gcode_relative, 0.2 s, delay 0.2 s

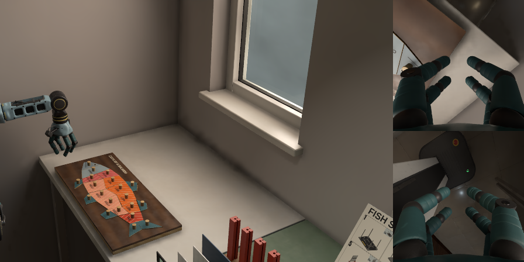R 91 -18 898, 0 0 -100, 90 -44 0, 24, tips 19 -20 131, 19 20 131, -19 19 131, -19 -19 131. L 468 309 899, 1 0 -100, -56 83 -1, 24, tips 19 20 131, 19 -20 131, -19 -20 131, -19 20 131. Base. Camera -65 -1441 1872, 50 74 -44, 84 -55 3

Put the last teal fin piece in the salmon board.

M2
